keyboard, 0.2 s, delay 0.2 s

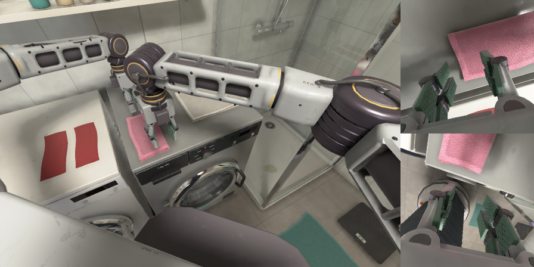R -115 430 371, 0 100 0, 87 0 50, 49. L -273 487 594, 6 99 -9, 49 -11 -87, 53. Camera 1421, 0 75 66, 100 0 0

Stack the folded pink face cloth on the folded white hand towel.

L> d1 f18 s2
